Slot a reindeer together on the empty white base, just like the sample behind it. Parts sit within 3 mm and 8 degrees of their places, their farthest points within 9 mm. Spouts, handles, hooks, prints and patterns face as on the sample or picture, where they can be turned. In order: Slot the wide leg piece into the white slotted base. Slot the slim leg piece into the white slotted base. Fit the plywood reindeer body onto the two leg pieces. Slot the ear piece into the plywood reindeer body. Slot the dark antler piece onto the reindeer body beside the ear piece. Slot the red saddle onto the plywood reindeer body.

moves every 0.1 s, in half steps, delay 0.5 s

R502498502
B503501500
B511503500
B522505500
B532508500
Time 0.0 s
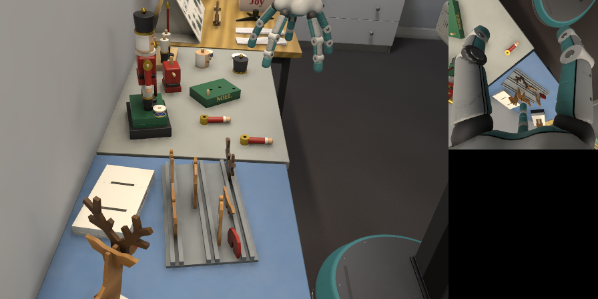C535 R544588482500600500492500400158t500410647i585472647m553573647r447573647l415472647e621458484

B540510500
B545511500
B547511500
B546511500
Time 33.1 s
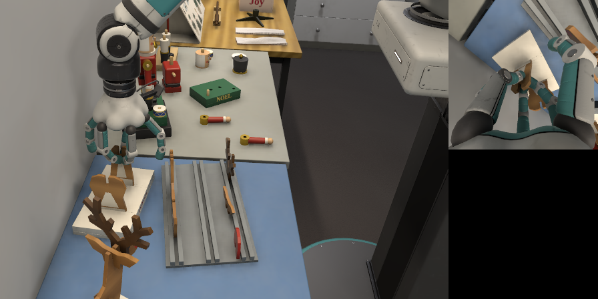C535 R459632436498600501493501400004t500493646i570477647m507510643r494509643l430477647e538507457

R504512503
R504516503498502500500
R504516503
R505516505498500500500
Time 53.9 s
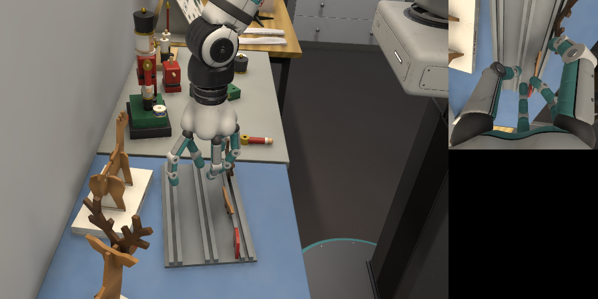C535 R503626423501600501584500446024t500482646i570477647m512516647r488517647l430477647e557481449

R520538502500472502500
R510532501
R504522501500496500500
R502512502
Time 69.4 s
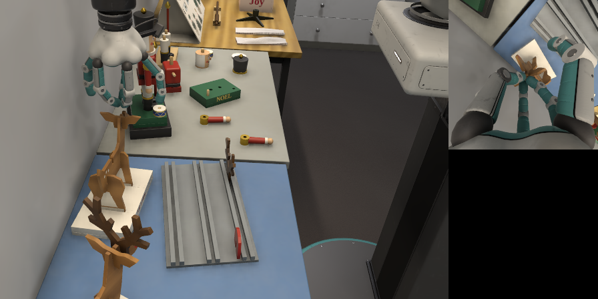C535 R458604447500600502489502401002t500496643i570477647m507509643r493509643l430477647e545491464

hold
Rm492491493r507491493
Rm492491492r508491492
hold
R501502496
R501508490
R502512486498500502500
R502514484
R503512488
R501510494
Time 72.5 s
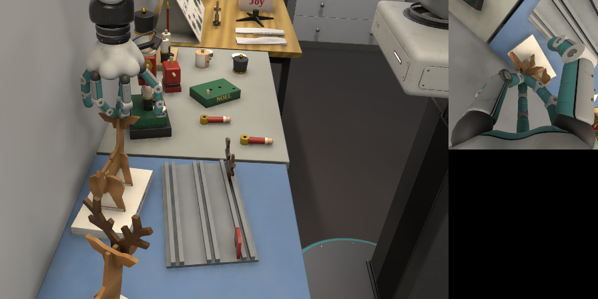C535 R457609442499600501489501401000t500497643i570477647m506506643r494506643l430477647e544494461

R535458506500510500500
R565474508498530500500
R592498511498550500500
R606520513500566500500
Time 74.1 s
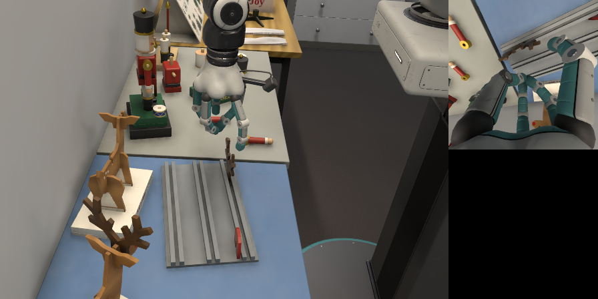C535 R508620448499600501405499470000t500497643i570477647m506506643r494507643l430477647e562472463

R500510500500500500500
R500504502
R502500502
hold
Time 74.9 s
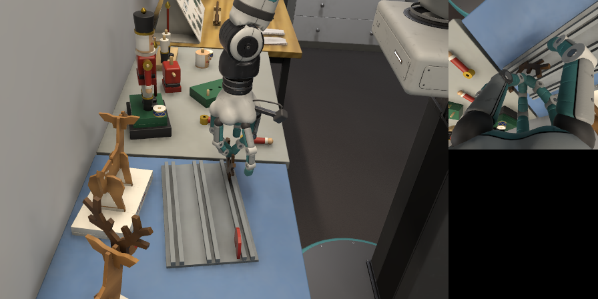C535 R515634449500600500401500485000t500497643i570477647m506506643r494507643l430477647e556478461

Rt500487503m505509503r495509503
Rt500491503m503505502
Rr498503501
hold
hold
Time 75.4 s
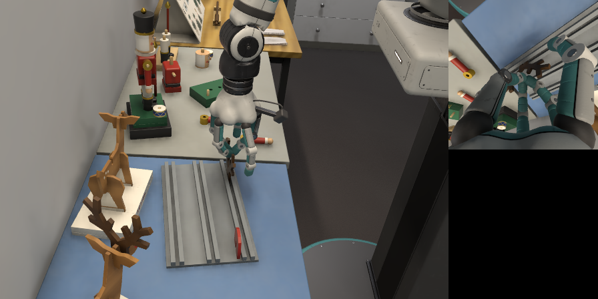C535 R515634449500600500401500485004t500493643i570477647m508509644r492509644l430477647e556478461

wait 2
R500506502
R500512502
R500522502
R502532502
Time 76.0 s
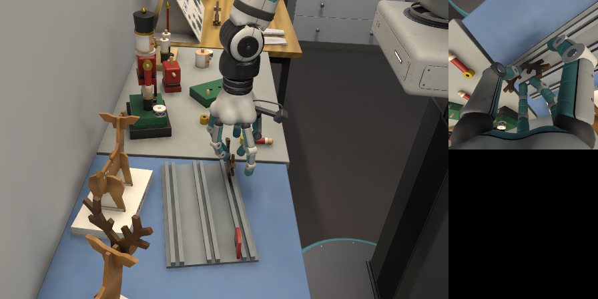C535 R515634449500600500401500485023t500482647i570477647m512516646r488516646l430477647e556478461

R502536502
R502534502
R502528502
R502520502
R502512502
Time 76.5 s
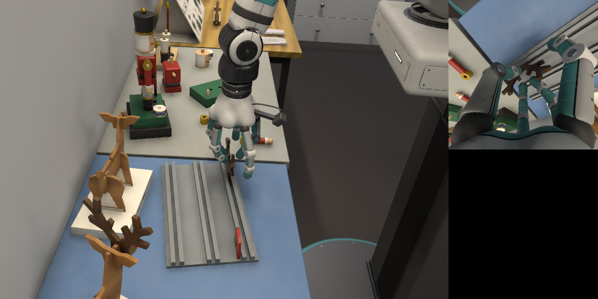C535 R515637449500600500401500485023t500482647i570477647m512516646r488516646l430477647e554480460

R502506502
R502502502
hold
hold
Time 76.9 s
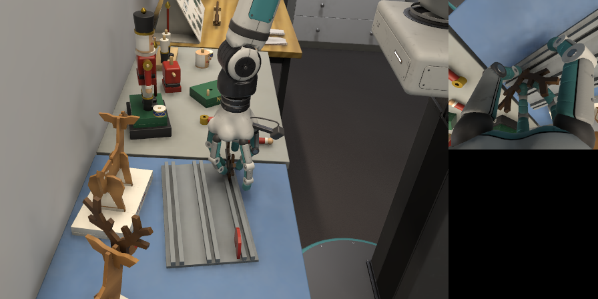C535 R515644449500600500401500485023t500482647i570477647m512516646r488516646l430477647e549486459

Rt500509500m496495500r504495500
Rt500514496m493491495r507491495
Rt500515494m493490494r507490494
Rt500513493m492490493r507490493
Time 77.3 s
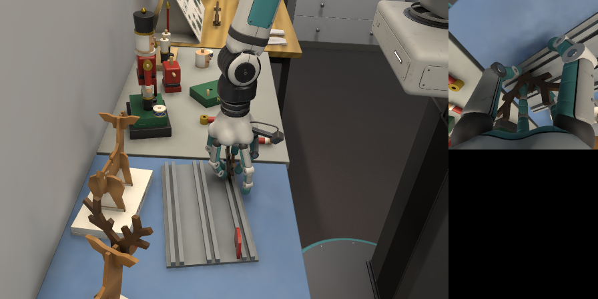C535 R515646449500600500401500485023t500482647i570477647m512516646r488516646l430477647e548488459

Rt500517491m493490493r507490494
Rm493490492r507490493
Rm493489492
Rt500514491r507489492
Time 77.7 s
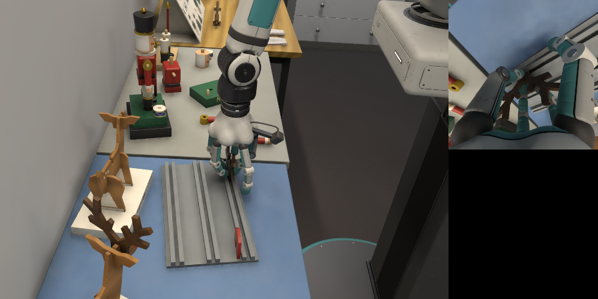C535 R515646449500600500401500485007t500491645i570477647m508511645r492511644l430477647e548488459

Rr506489492
hold
hold
R502494502
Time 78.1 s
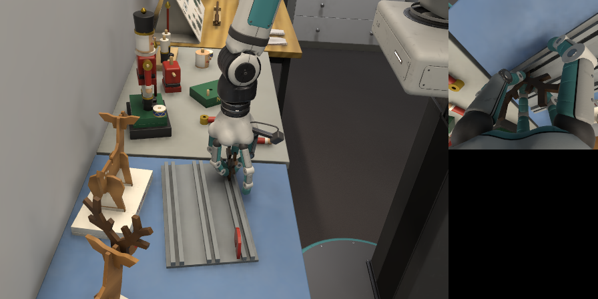C535 R515646449500600500401500485005t500494645i570477647m507511644r493510644l430477647e548488459

R502488502
R502480502
R502478502
R502486502
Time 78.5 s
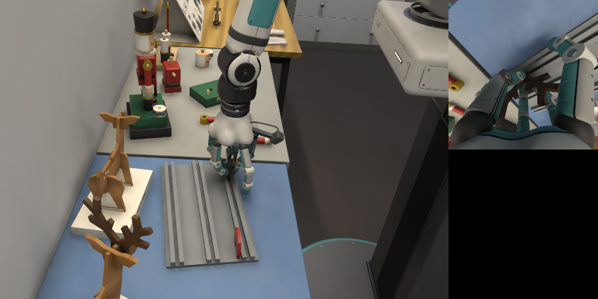C535 R515646449500600500401500485004t500494645i570477647m507510644r493510644l430477647e548488459

hold
hold
hold
hold
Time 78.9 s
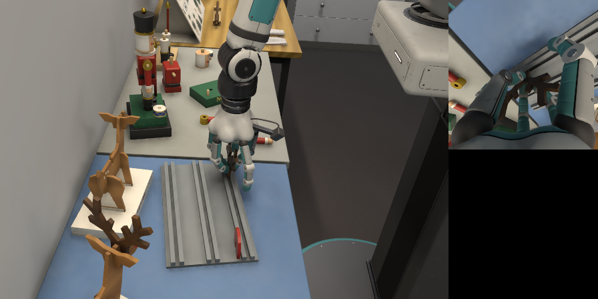C535 R515644449500600500401500485004t500494645i570477647m507510644r493510644l430477647e549486459

R500488502
R498478502500502500500
R492464501500504500500
R482450500498508500500
R464438502496528500500
R452434502492552499500
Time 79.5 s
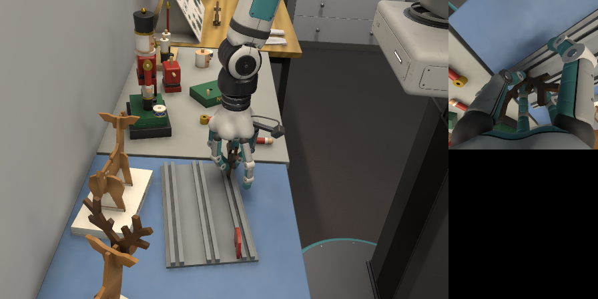C535 R515643449500600500401500485004t500494645i570477647m507510644r493510644l430477647e550485459

R444434503490566497500
R440436503489570495500
R438440502489570495500
R436444502489572493500
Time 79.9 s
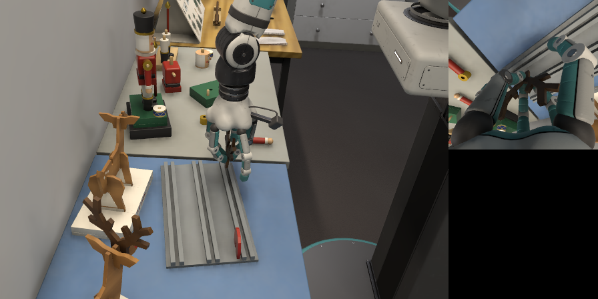C535 R512636449500600500401500488004t500494645i570477647m507510644r493510644l430477647e554480461

R434444502489572491500
R432446502489572491500
R432448500491572489500
R432450500490570487500
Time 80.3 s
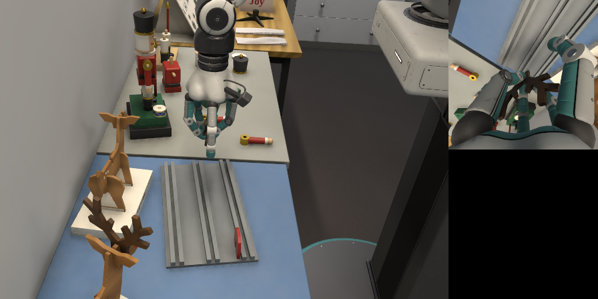C535 R501622449500600493405502532004t500494645i570477647m507510644r493510644l430477647e557475466

R430454501488570487500
R426458501488570487500
R427466499490562487500
R431476496492550487500
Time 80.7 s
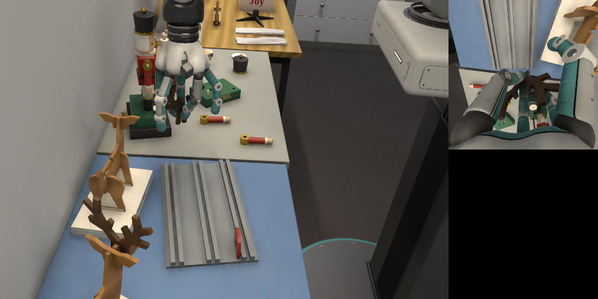C535 R486610449500599485435512575004t500494645i570477647m507510644r493510644l430477647e557475469

R447496494495532493500
R465516496498514498500
R485522496500504500500
R498518496
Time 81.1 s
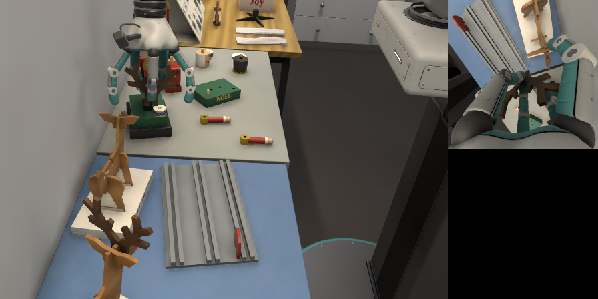C535 R470601448501597477484523596004t500494645i570477647m507510644r493510644l430477647e552480472

R502512500
R502508502498500502500
R502504502
hold
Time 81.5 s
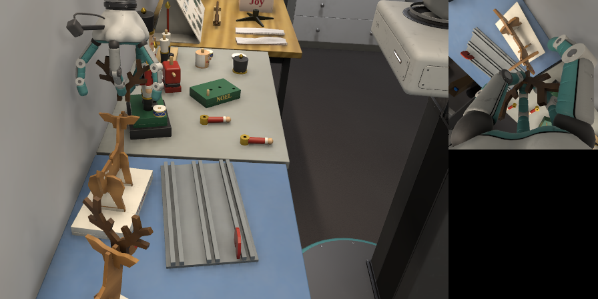C535 R458600447501596474510526596004t500494645i570477647m507510644r493510644l430477647e546488472

hold
R502502502
R502504500
R502506500
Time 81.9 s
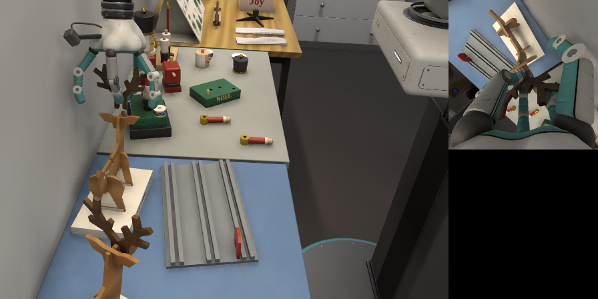C535 R457603446501596473510526596004t500494645i570477647m507510644r493510644l430477647e544490472

R502506500
R502506502
R502506500
R502508500
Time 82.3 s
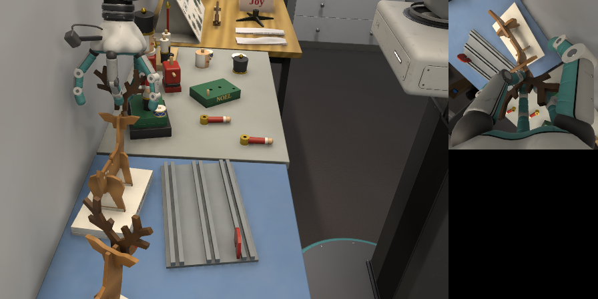C535 R457604446500596473510527596004t500494645i570477647m507510644r493510644l430477647e544490472

R502512500
R502516500
R502516498
hold
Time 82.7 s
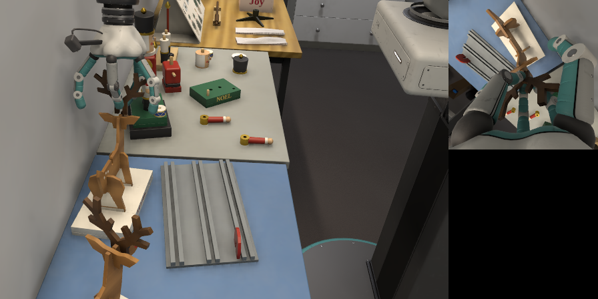C535 R457606446500596473510527596004t500494645i570477647m507510644r493510644l430477647e544491471

hold
R504510500
R506514499498500502500
R506518499
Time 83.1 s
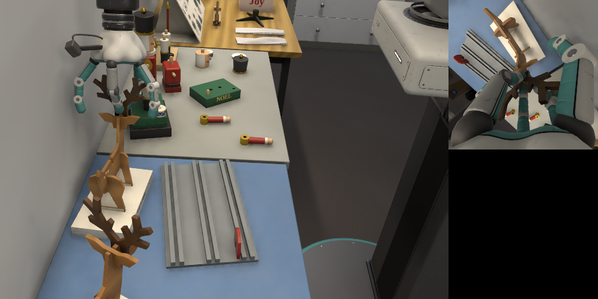C535 R457608445500596473510527596004t500494645i570477647m506511644r493510644l430477647e543493471

R506520497
R506518497500498500500
R505518495
R505518495
R505518495498500500500
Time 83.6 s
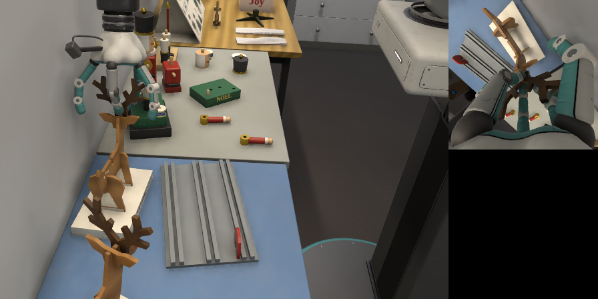C535 R457609445499596473510527596004t500494646i570477647m506510644r493510643l430477647e543493471

hold
hold
R506512497
R504508500
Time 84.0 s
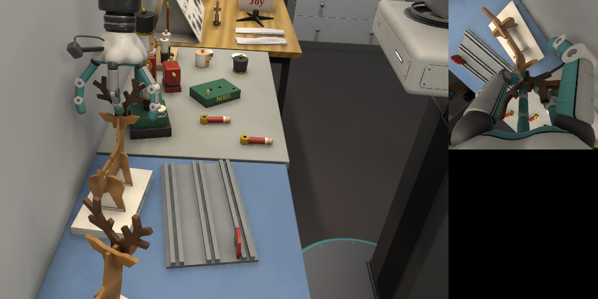C535 R457609446499596473509527596004t500494645i570477647m506510644r493510642l430477647e543493471

R502504500
R502500502
R502498502
hold
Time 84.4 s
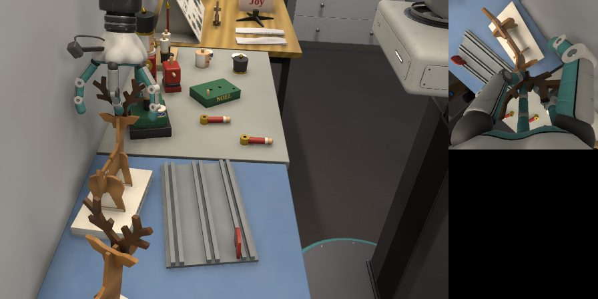C535 R457609446498596473509527596004t500494645i570477647m506510644r493510642l430477647e543493471

hold
Rt500491500m504505500r496505500
hold
Rt500491500
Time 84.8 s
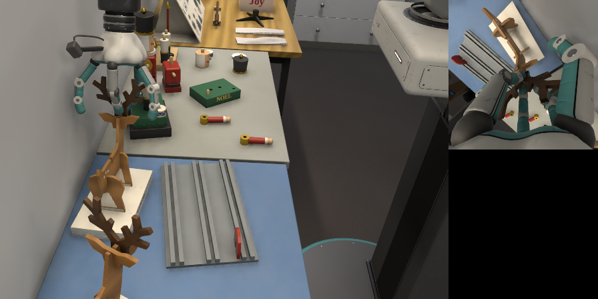C535 R457609446499596473509527596004t500494645i570477647m506511644r493510643l430477647e543492471

Rt500491500m504505500r497505500
Rt500491499m504505500r497505500
Rt500490499m504505500r497506500
Rt500487501m504505499r496505499
Rt500484502m505506501r495507501
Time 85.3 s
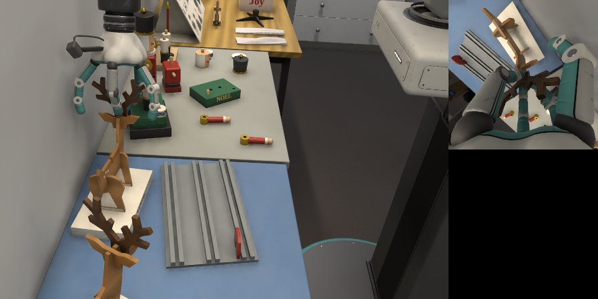C535 R457609445499596473509527596011t500488645i570477647m508513643r492512642l430477647e543492471

Rt500486502m506508502r493509503
Rm507509503r492510504
Rm507509503r492510504
Rm506508502r493508503
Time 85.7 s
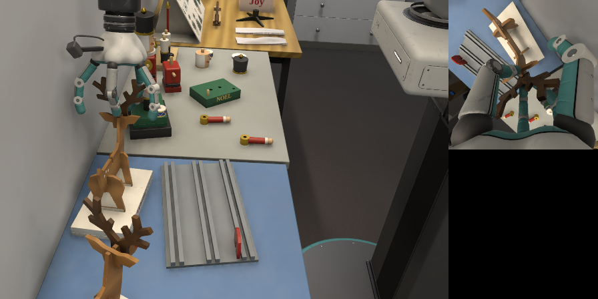C535 R457609446499596473509527596028t500477644i570477647m513518643r488517642l430477647e543492471

R502500502502500500500r496505501
R502504498506500499500
R503510492512502499500
R502520486522502495500m501501500
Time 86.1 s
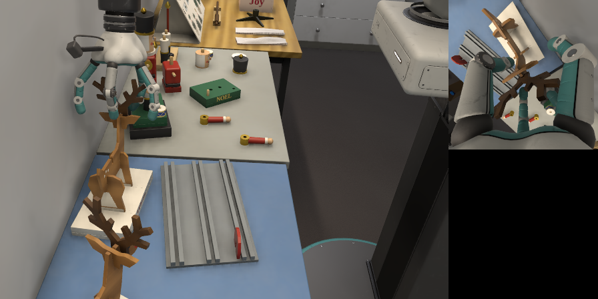C535 R457609446499596473509527596053t500461646i570477647m519526645r482526644l430477647e543492471

R502526484528502495500
R500522486526502497500
R501514492518502500500
R504508498510500501500
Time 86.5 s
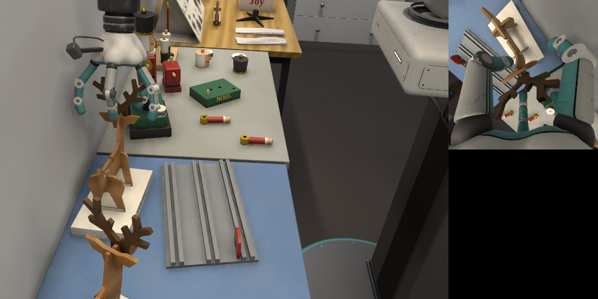C535 R457609445499597474509526596067t500460647i570477647m524534647r475534646l430477647e543493471

R504508501
R504508500
R504510500
R504510501
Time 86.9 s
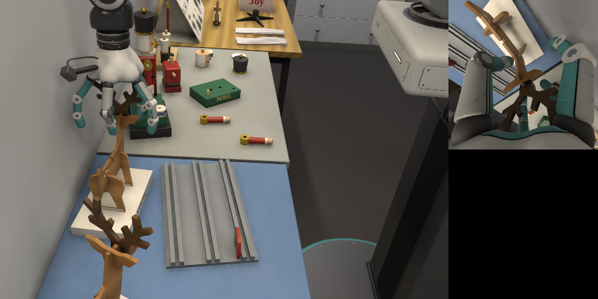C535 R457615443502600491512508599068t500459647i570477647m525535647r475534646l430477647e541498464

R506514501
R506516501498500500500
R506516501
R506512503
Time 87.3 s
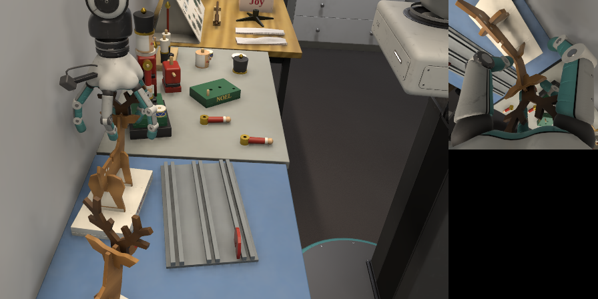C535 R457616442502600496512504599068t500459647i570477647m525535647r475534646l430477647e541499462

R506514503
R506514501
R508514501498500502500
R508518499
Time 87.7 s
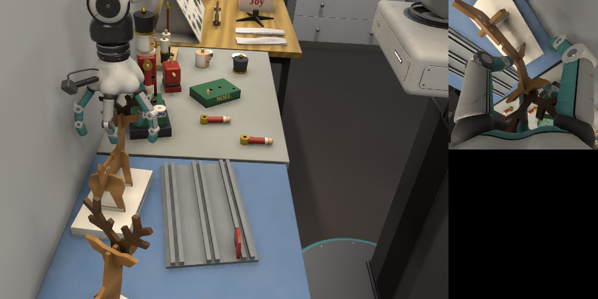C535 R457618442501600496512504599068t500459647i570477647m525535647r475534646l430477647e540500462

R508520499
R508520499
hold
R508512501
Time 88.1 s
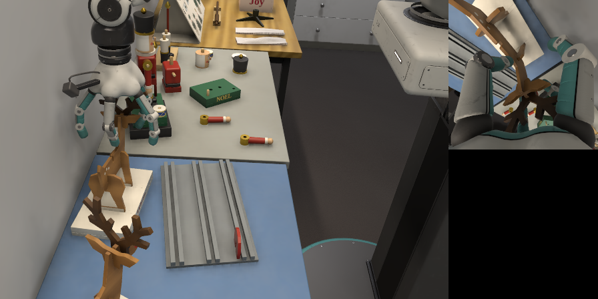C535 R457620442501600496512504599068t500459647i570477647m525535647r475534646l430477647e540500462

R506504501
R504496501
R504486501
R504480501
R502476504
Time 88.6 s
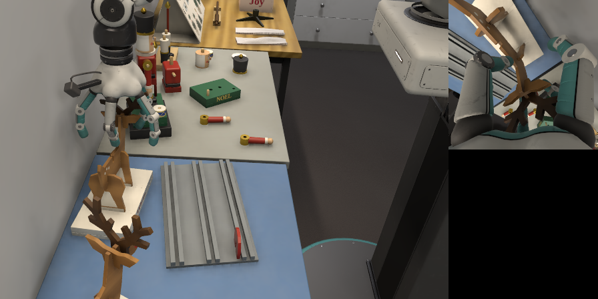C535 R458620442500600496511504599068t500459647i570477647m525535647r475534646l430477647e540500462

R502484504
hold
hold
R500490502
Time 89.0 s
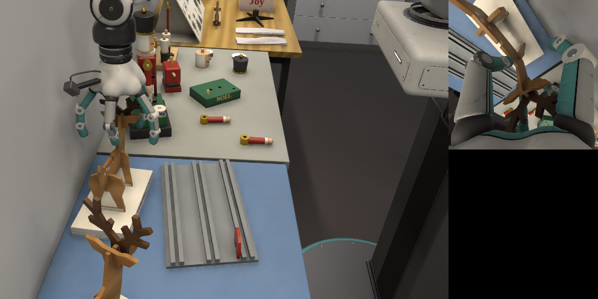C535 R458619442500600496511504599068t500459647i570477647m525535647r475534646l430477647e541499463

R502478502
R504462503500498500500
R511446507500496500500
R528434515500484502500
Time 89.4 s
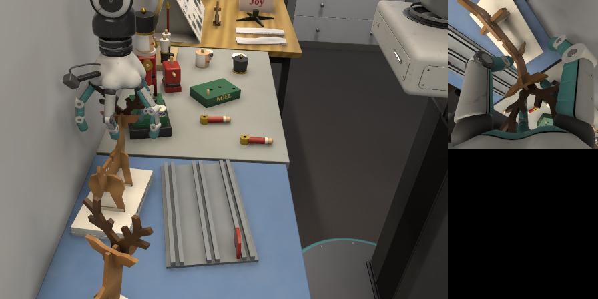C535 R458616443500600495512505599068t500459647i570477647m525535647r475534646l430477647e541497463

R551428520500472502500
R579438522502456502500
R599458520502444502500
R612482510502440502500
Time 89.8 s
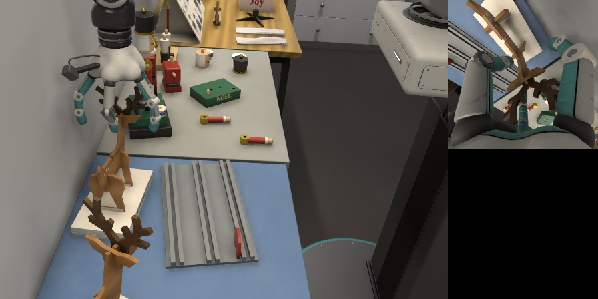C535 R458611443501600495511505599068t500459647i570477647m525535647r475534646l430477647e543495463

R615502498502440500500
R612518480502440500500
R605530467502440500500
R595540450502438500500
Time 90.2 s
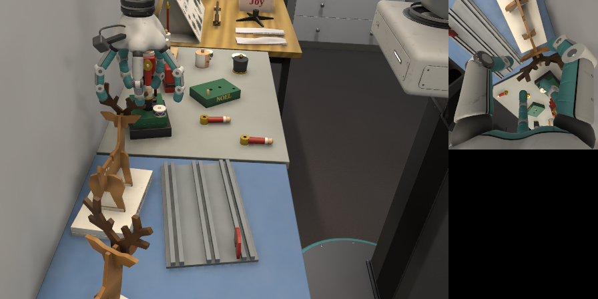C535 R471597447500600496485504599068t500459647i570477647m525535647r475534646l430477647e553480466

R583548437500440500500
R572552427500440500500
R561554420500440500500
R548554414502440502500
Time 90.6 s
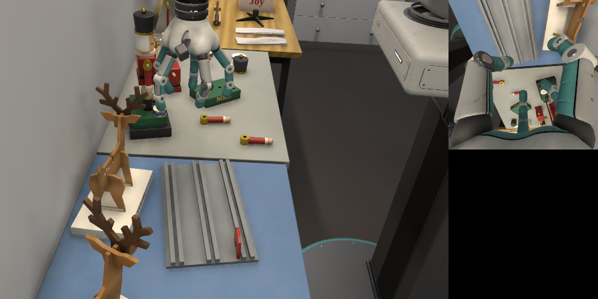C535 R494599444500600497444502583068t500459647i570477647m525535647r475534646l430477647e566468466

R535554409500440502500
R525554408500442500500
R518554413500448500500
R509550426500462500500
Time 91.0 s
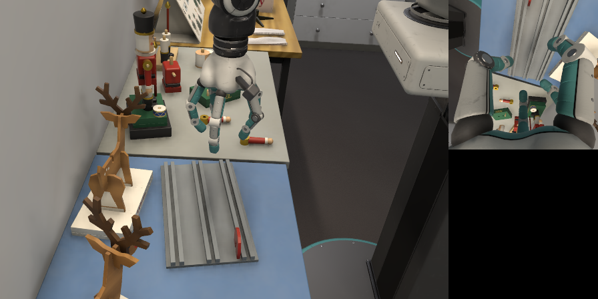C535 R511610430500600499413501549068t500459647i570477647m525535647r475534646l430477647e570467458

R505544441500474500500
R501540458498486500500
R501536474
R501528488
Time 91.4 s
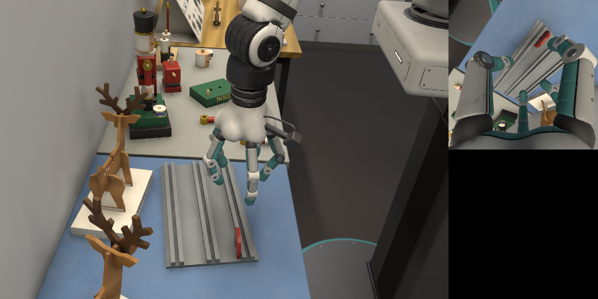C535 R518622410500600500400500507068t500459647i570477647m525535647r475534646l430477647e567474445

R502518498
R502512502
R502506502
R502502502
